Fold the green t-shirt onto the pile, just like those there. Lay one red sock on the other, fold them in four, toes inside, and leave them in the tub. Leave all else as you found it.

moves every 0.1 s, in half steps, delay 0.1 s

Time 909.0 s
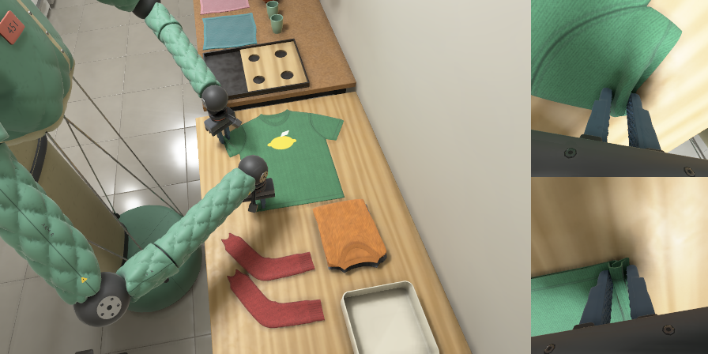C556 R474765398500600500401501485018e390696304 L440765473500600499425499434019e370678574

R496502498499500501497 L497502500500500500497
hold
R497502500500500500497 L499504501500500500497
hold
R496502498501500501497 L497502500501500501497
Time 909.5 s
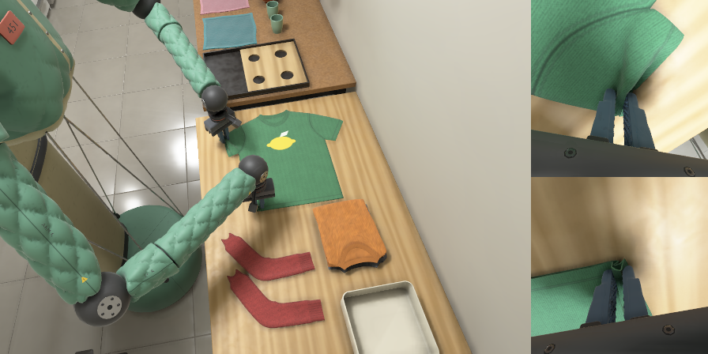C556 R474765398500600500401500485009e390696304 L440765473500600499425500434011e370678574

hold
hold
hold
hold
R497498500500500500497 L499496501500500500497
R499492499 L501488501
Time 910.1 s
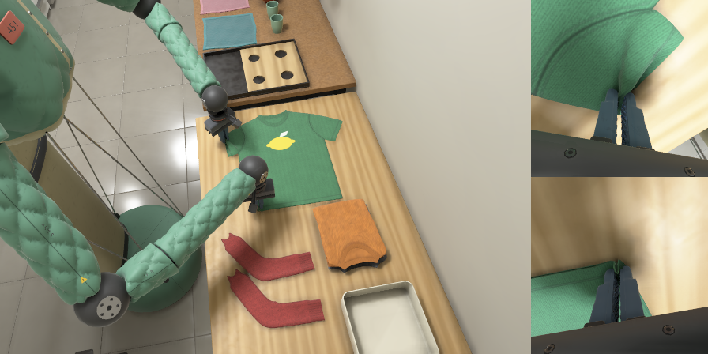C556 R474765398500600501401500485005e389696304 L440765473500600500425499434007e370678573

R500486500 L507478502
R500478500 L508468500
R501472499 L510458502
R503468500500500500504 L513452502
R504464502 L518446502
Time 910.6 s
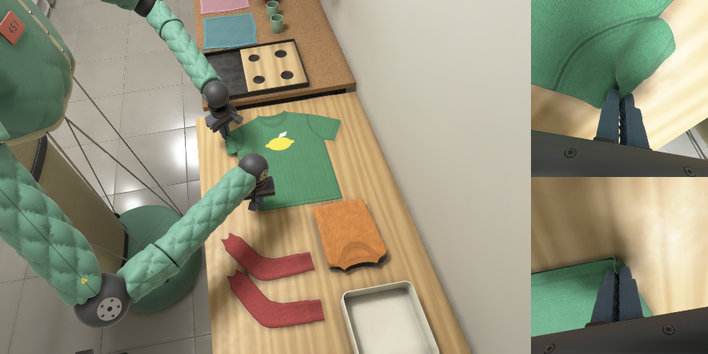C556 R474761398500600501401500485003e390695303 L442759474499600500425499434004e371677575

R504464502 L521444502
R506460500 L524440502
R507458502 L525438504500502500500
R510458502 L528438504e532476505
R513458502 L527440505500502500500
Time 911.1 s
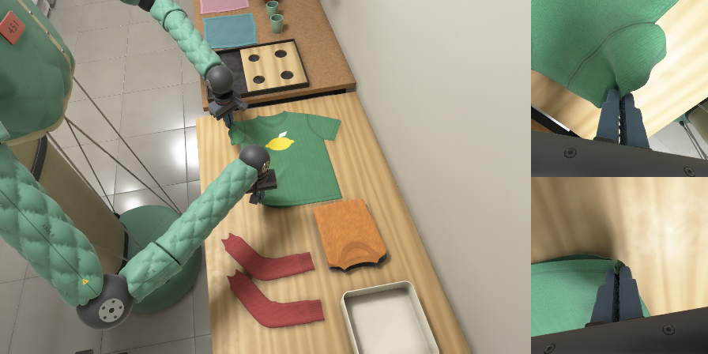C556 R476751398500600501401500485004e393693302 L448744474500600500425499434004e376672577

R513458502 L530440505500502500500
R513458502 L531440504500502500500
R515460502e521498516 L530442503500502500500
R517458501 L531440504501504499500
R517458503 L532442505
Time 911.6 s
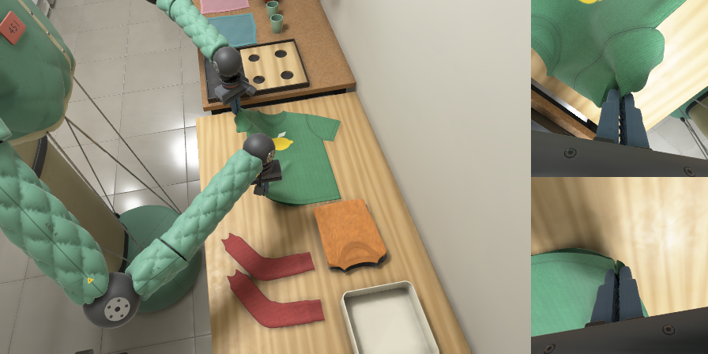C556 R480741399500600501401500485004e397692303 L457728476500600499423499436004e383666578

R520458504 L535442506500502500500
R521458505 L537444504500502500500
R523458504 L539442504500502500500
R523460504 L538444506500502500500
R524458502 L541444506500504500500
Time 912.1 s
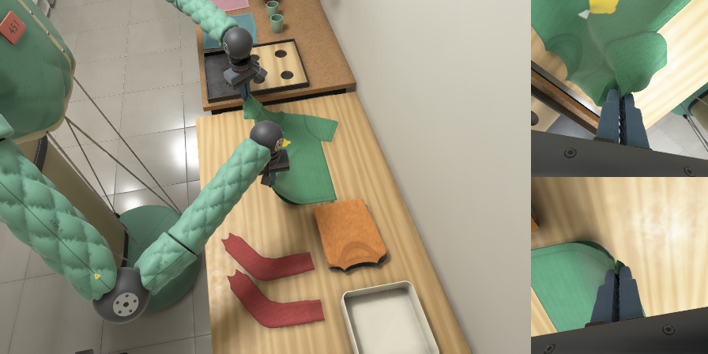C556 R486730400500600501401500485004e403689305 L467713477500600500422500438004e391660577

R524460502 L538448506
R525462504 L538450506
R524466505 L535454506500502500500
R520470504 L532458505
R518474502 L527468505500502497500
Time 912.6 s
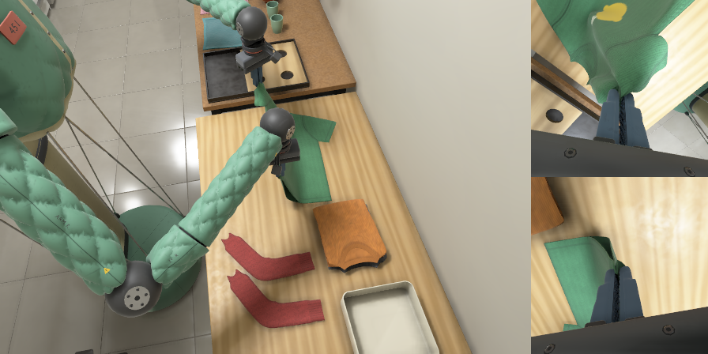C556 R493720401500600501401500485004e410687307 L478700479499600500420499439004e398655576

R514478501 L523472504
R510482502 L515478502
R507486502 L511484500
L506490500
R500496500
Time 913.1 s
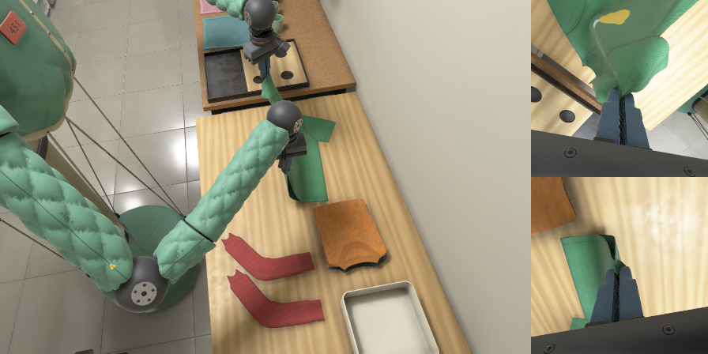C556 R497715402500600501401500485004e414685309 L484694480500600500420500440004e402652575

hold
hold
hold
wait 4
R497486500 L497488500500502500500
R497476500e523482498 L497476500500504500500
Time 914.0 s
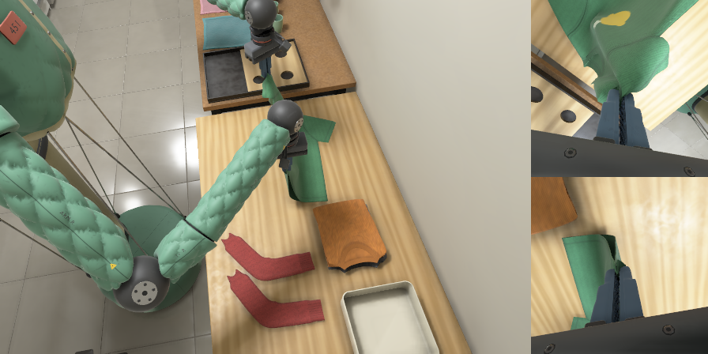C556 R498715402500600501401500485004e414685309 L485693480500600500420500440004e402652575

R499466499e534464487 L497464500500504500500
R497458497e540454479 L497456500500504500500
R494446497e548442472 L496448498500506500500
R493440498e552432468 L493442498500508500500e521474499
R492432497e554424470 L493432498500508500500
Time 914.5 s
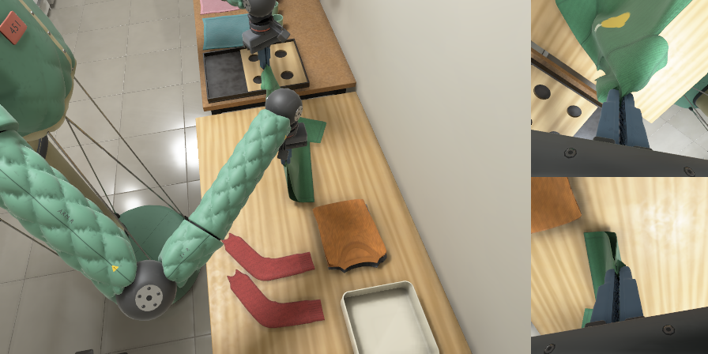C556 R497704401500600501401500485004e421675303 L484682479500600500417500444004e404648576

R489428497e545434478 L492428500499510501500e525452507
R487424495e542434478 L490426501500510500500e528434512
R483430497e542428478 L487430501500510500500e528426515
R480428496e538428479 L482428498500508500500e525428515
R473428498e532434481 L476430498500508500500e518442511
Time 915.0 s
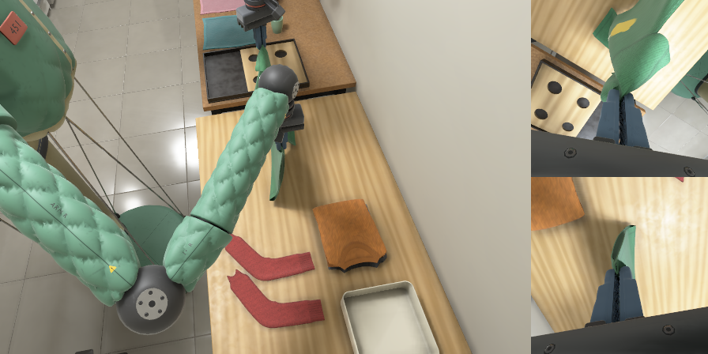C556 R494686400500600501401500485004e432655293 L482664479500600500412500452004e409633580

R462426494e525436480 L465428497500508500500e514436515
R452430492499500501500e519438477 L454432494499506501500e508440514
R442434491e515438475 L444432492499506501500e505444514
R438442492e505458479 L435442492501506501500e504442516
R437458490 L435458492500506500500e497456514
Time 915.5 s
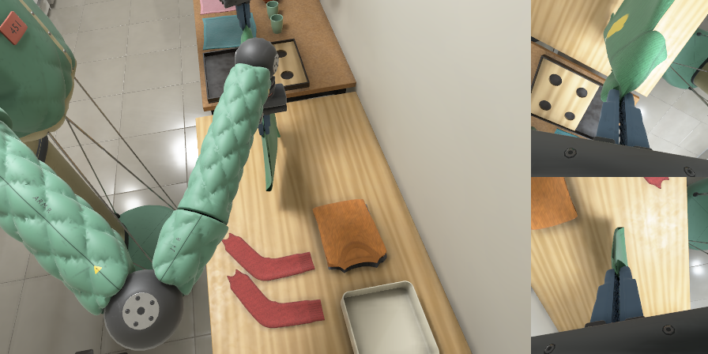C556 R483669399500600500401500485004e437637284 L471647478500600500410500457004e411616586

R435470492 L434470490500506500500e492480512
R434484490 L434484490499506501500e491498508
R435490492 L435490492
R431494490 L431494490500504500500
R430494492 L428494490501504501500
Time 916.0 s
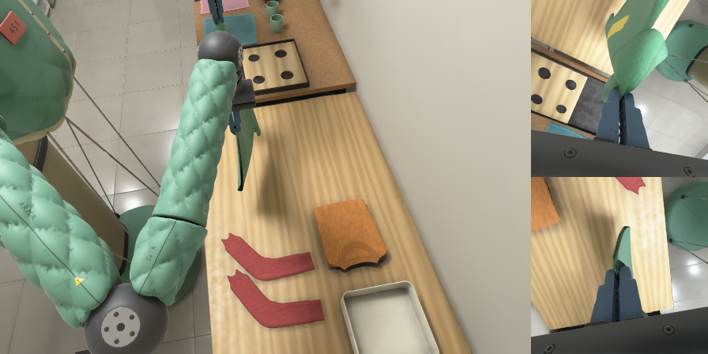C556 R466663396500600500401500485004e433634278 L453641475500600500408500461004e408609590

R431494490 L431494490501504501500
R437496490 L438496492
R447498492 L445498494499502501500
R455498495 L454498494499502501500
R462496497 L463498496
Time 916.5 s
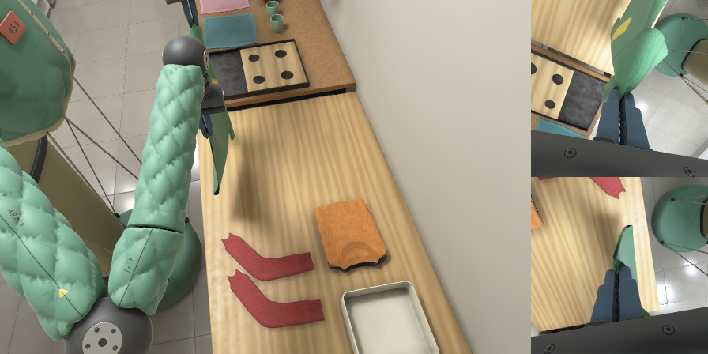C556 R449662394500600500401500485004e428634273 L437641473500600500407500464004e406610592

R470496497 L473498498500502500500
R485498498 L483498499
hold
hold
hold
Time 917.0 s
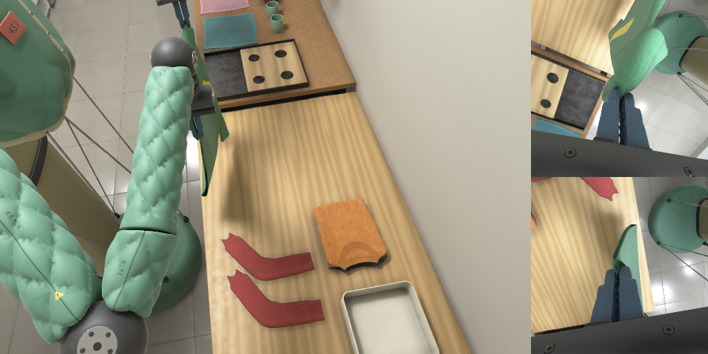C556 R445663393500600500401500485004e426634272 L433641472500600500406500465004e405610592

hold
hold
L497496500
hold
hold
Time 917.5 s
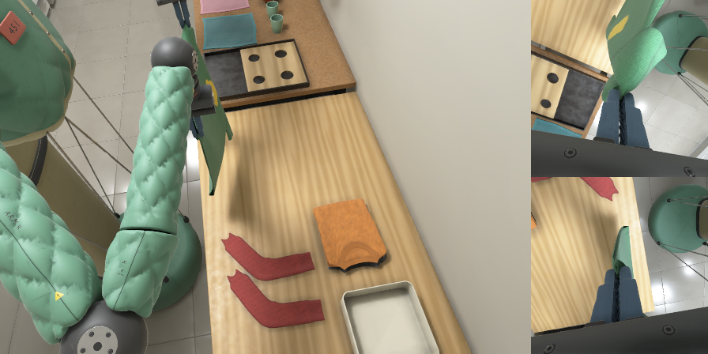C556 R445662393500600500401500485004e426634272 L433641472500600500406500465004e406610592

hold
hold
hold
hold
hold
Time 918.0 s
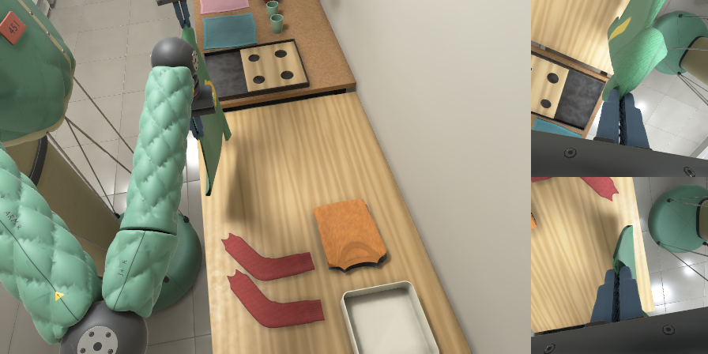C556 R445662393500600500401500485004e426634272 L433641472500600500406500465004e406610592

hold
hold
hold
hold
hold
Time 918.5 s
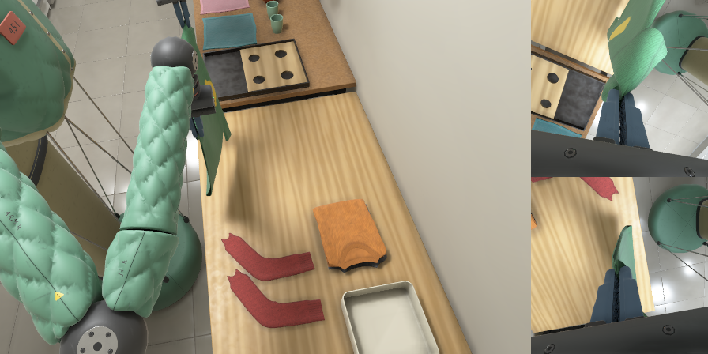C556 R445662393500600500401500485004e426634272 L433641472500600500406500465004e406610592

hold
hold
hold
hold
hold
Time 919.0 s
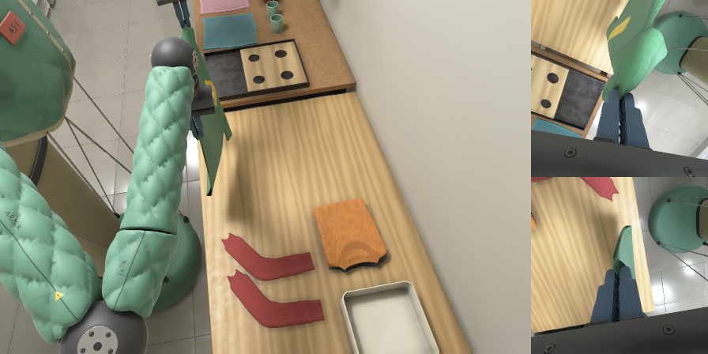C556 R445662393500600500401500485004e426634272 L433641472500600500406500465004e406610592

hold
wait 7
R501504501 L499504501
R504512502 L504512502
R507520502 L508520503
R511524503 L513524502
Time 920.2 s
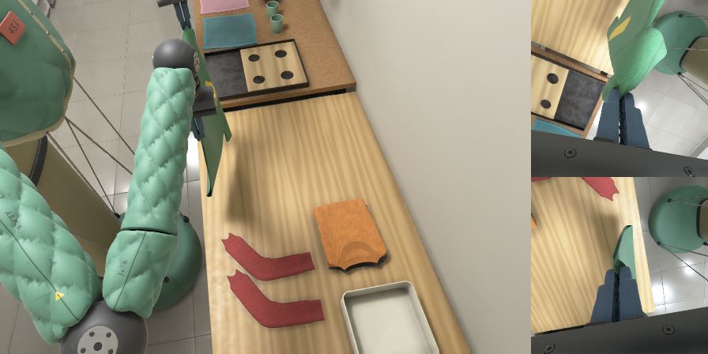C556 R446665393499600500401499485004e425635272 L434643472500600500406500465004e405612592

R521524505 L520524504
R531522507 L530524505
R542522507 L542522507
R551522510 L551522508
R556524511 L556522511
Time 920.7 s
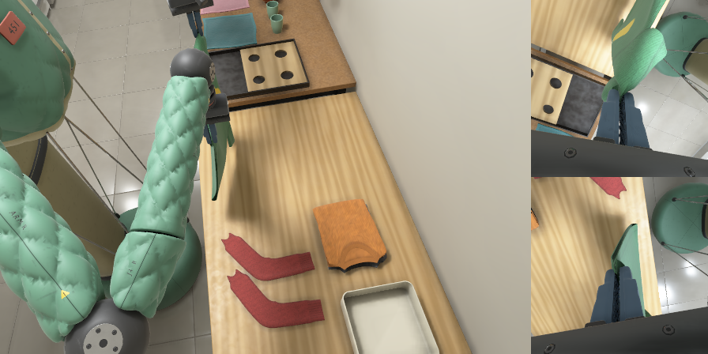C556 R454672394499600500401499485004e427638274 L442650473499600500406499465004e405615591

R556524511 L556524511e507504493
R553526508 L552526509
R548528508 L548528508
R546532509 L546532509
R546532509 L545532507
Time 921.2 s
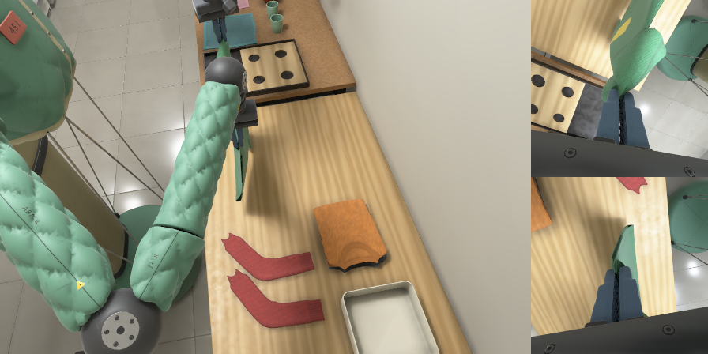C556 R468679397499600500401499485004e429640278 L456657475499600500406499465004e406617590

R548534508 L548534508
R545536507 L546534509
R545536507 L545536507
R545536507 L545538507
R544538509 L542540507
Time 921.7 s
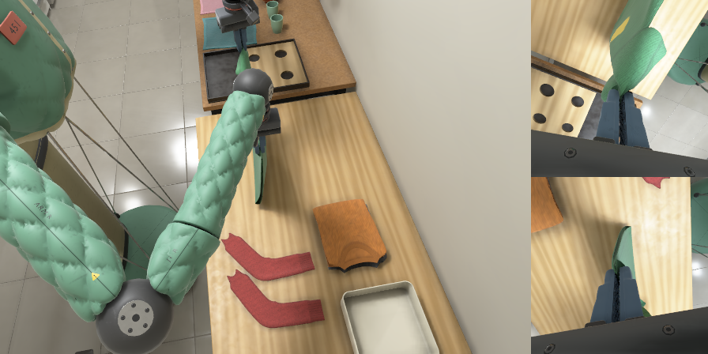C556 R482689399499600500401499485004e432644283 L470667477499600500406499465004e408621587

R542540507 L542540507
R542542507 L542540507
R539540507 L539540507
R535538506 L534538507e515512481
R530534505 L530536505
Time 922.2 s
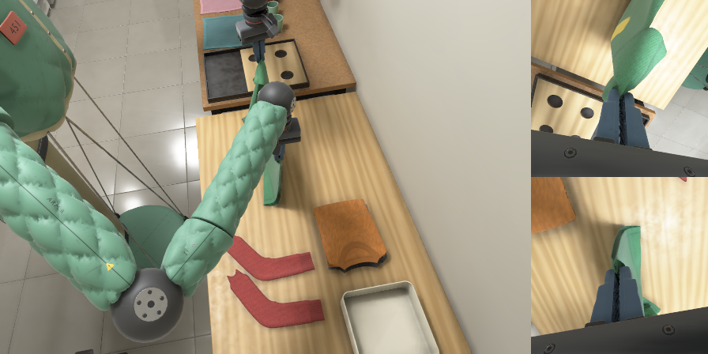C556 R494701401499600500401499485004e434648289 L482679479499600500406499465004e410625583

R524528505 L524528502
R520524504 L518524502
R513518502 L514516503
R507512502 L508512503
R504504502 L504504502
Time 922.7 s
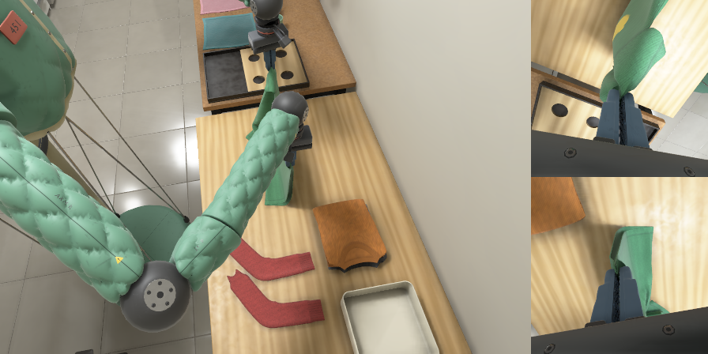C556 R501709401499600500401499485004e435650293 L489687480500600500406499465004e412628581

hold
hold
hold
hold
hold
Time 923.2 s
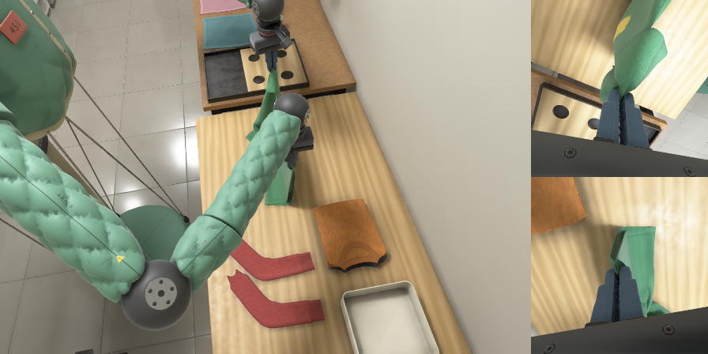C556 R502710402500600500401500485004e435651293 L490688480500600500406500465004e412628580

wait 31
R504502502 L504504502
R513510502 L511510500
R521518502 L521518502
R530524503 L530524503
R538532503 L537532504
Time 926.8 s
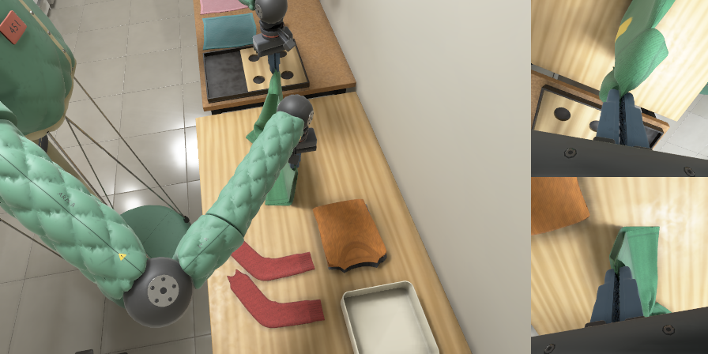C556 R504713402499600500401499485004e436652295 L492691480500600500406500465004e413629579

R541536503 L541534503
R542536504e521508538 L544536503
R544536503 L544538503
R545536505 L542538504
R544536503 L544536503e527514461
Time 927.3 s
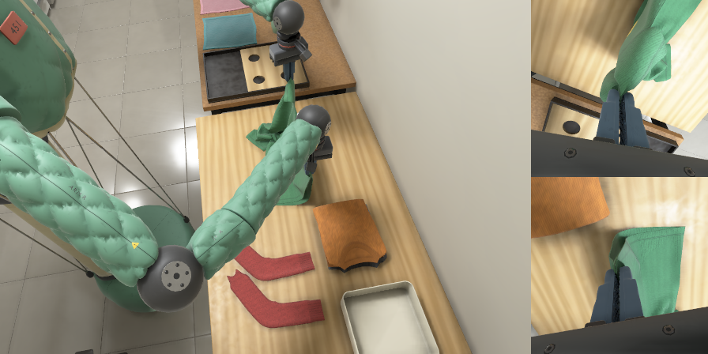C556 R516723403499600500401499485004e440654302 L504701481499600500406499465004e417633573

R544534503 L545536505e528510460
R544536503 L544536503
R544536503 L542536504
R542536504 L544534503
R538532503 L538530503
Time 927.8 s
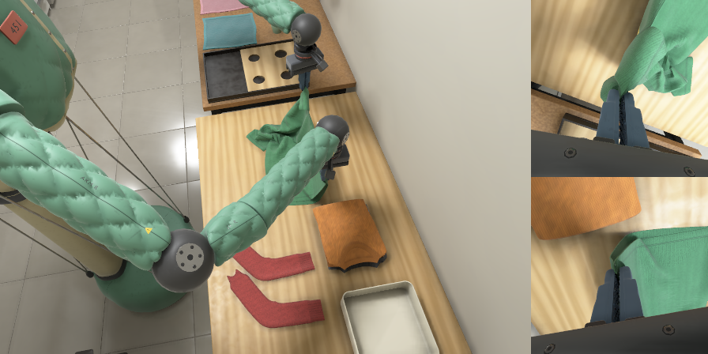C556 R529734404499600500401499485004e444656312 L517712482499600500406499465004e422636565

R531526504 L532526503
R523518504 L523518504
R515512502 L515512502
R507504499 L506504500
hold
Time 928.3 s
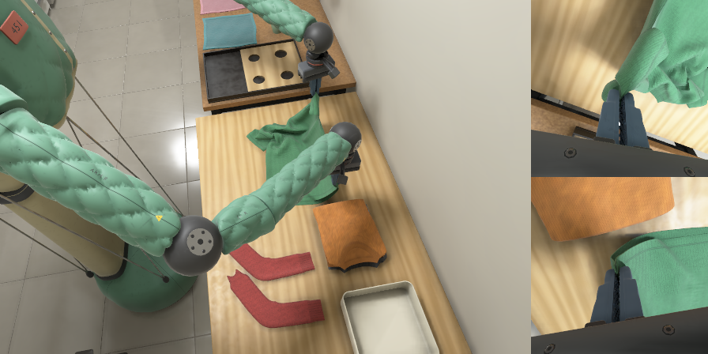C556 R537741404499600500401499485004e446658319 L526719483500600500406499465004e425639559

hold
hold
hold
hold
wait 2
L497498500506500500500
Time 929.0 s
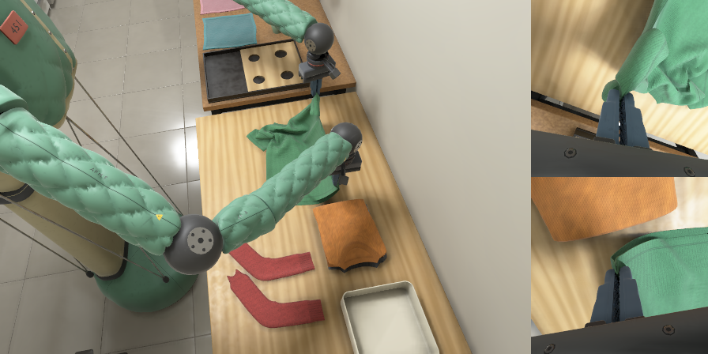C556 R538742404499600500401499485004e446658320 L526719483500600500406500465004e426639558

L499498501514500501500
L497498500523500504500
L497498500530500505500
L499496499534500504500
L497496500535500506500e546484435
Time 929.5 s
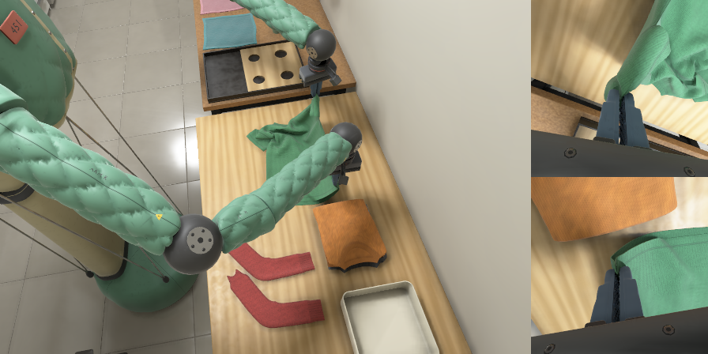C556 R538742404499600500401500485004e446658320 L526720483497599515406503465004e430637553

L497496500535500506500
L497496500535502506500
L497496503534500504500
L497494500534500504500
L499494501525500504500
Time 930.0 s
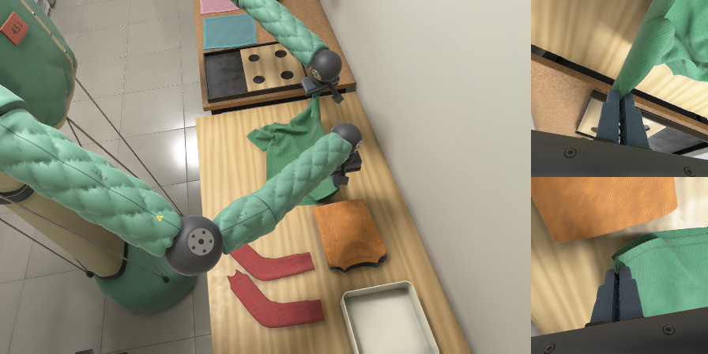C556 R538742404499600500401500485004e446658319 L526720483493587548406510467004e441632537

L497494500518500502500
hold
hold
hold
hold
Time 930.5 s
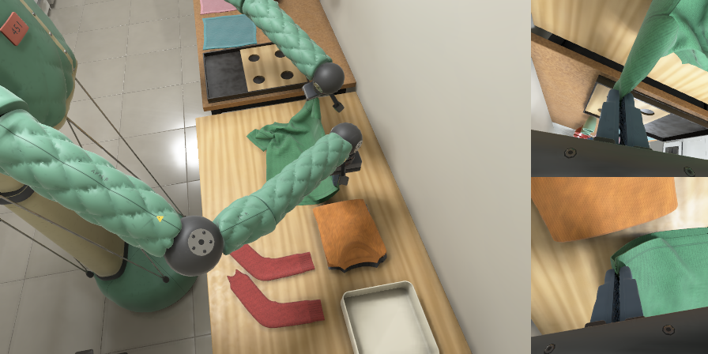C556 R538742404499600500401500485004e446658319 L526719483491581558406512469004e442632534

hold
hold
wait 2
R504500502 L503502503497500500500
R513506505 L511506503492500500500
R520512506 L517510503486500497500
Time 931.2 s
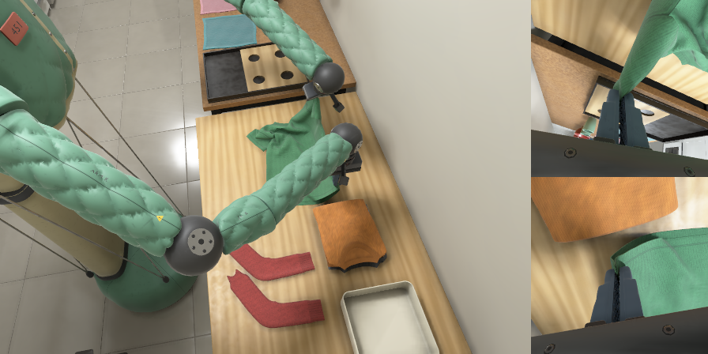C556 R538742404499600500401499485004e446659320 L526720483491582557406512468004e442632533

R522516507 L521514505480502496500
R521520505 L523518504475502496500
R520522506 L524518502472500493500
R514524503 L517518501470500495500e492516500
R507526502 L511516498470500495500
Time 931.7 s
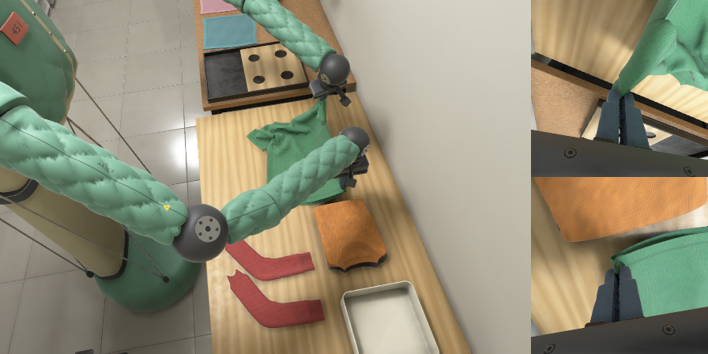C556 R545748406499600500401499485004e449660329 L533725483494592538406508466004e439636538

R496526501 L503514494470500495500
R487526501 L496518496470500495500
R477526499 L493514495472500496500
R469526499 L492510494475500496500
R468524497 L487508495480500496500
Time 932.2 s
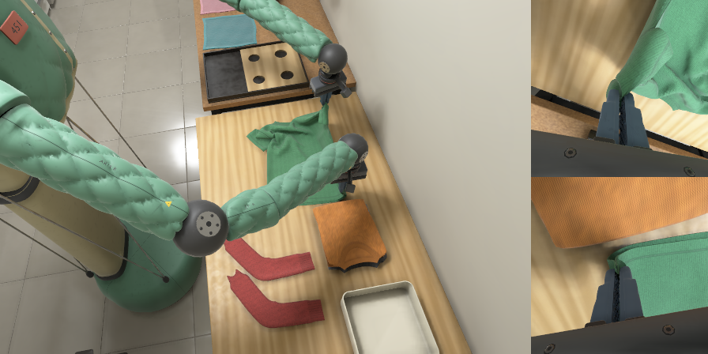C556 R543756406500600500401500485004e447662330 L534729482498599515406503465004e434640544

R470520497 L487506495486500497500
R473518498 L486504497490500498500
R476516498 L487502498492500500500
R480508499 L490498498494500500500
R486504499e505502514 L492498500496500498500
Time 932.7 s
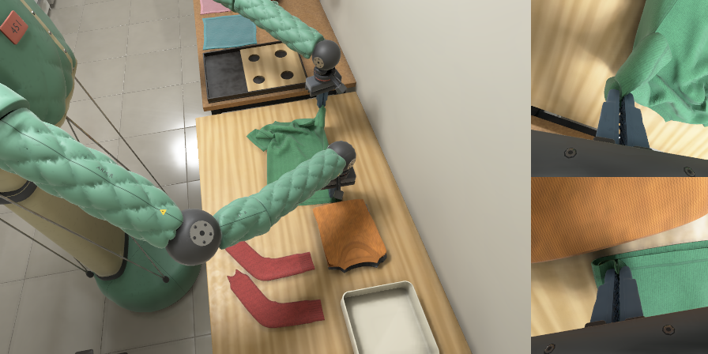C556 R536762405500600500401500485004e443666327 L531732481500600502406500465004e429644549

hold
R497498500 L496498501
hold
hold
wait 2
R490496498500500500529
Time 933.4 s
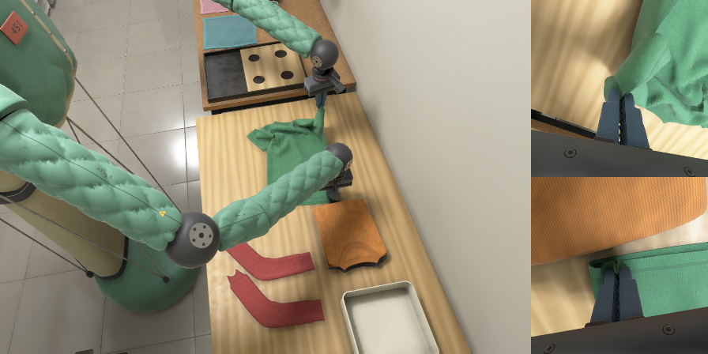C556 R535763405499600500401500485004e443666326 L531732480500600500406500465004e428644550

R483496497
R482496498
R483496499
R489492500
R493484501
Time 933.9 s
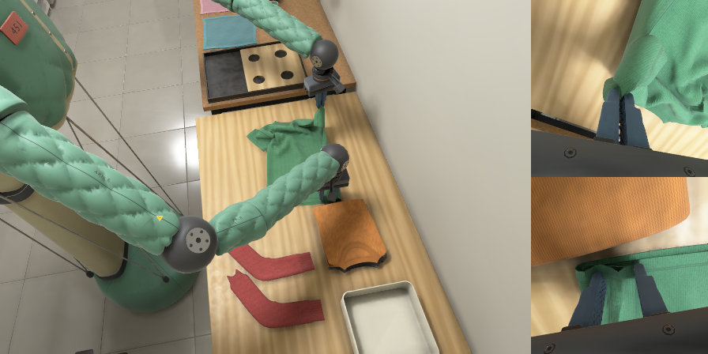C556 R531763404500600500401500485033e442667323 L530732480500600500406500465004e428644550

R494472500
R494464500
R490452501
R489450502
R491464502
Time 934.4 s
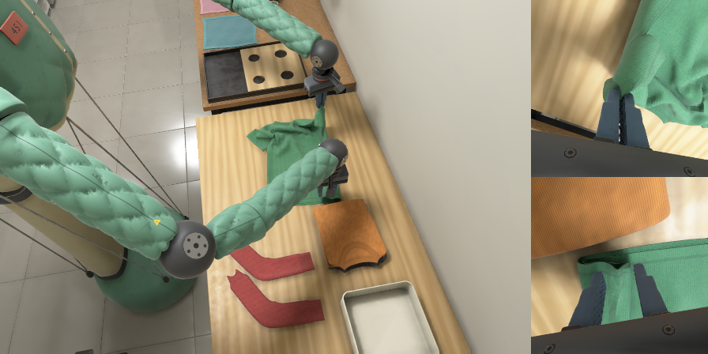C556 R530756404499600500401500485033e442664319 L531732480500600500406500465004e428644550

hold
hold
hold
hold
hold
